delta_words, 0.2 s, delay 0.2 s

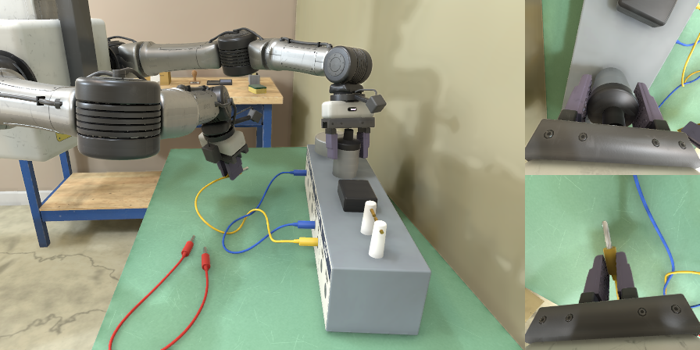R -67 344 850, 22 94 27, 77 0 -64, 14. L 178 267 766, 4 97 -26, -99 0 -14, 52. Base. Camera 1253, 1 39 92, 100 -1 0

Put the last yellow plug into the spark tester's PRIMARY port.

R right 37 up 1 near 44 cw 19 close 14 L up 2 tipaway 0 close 10 B500500500
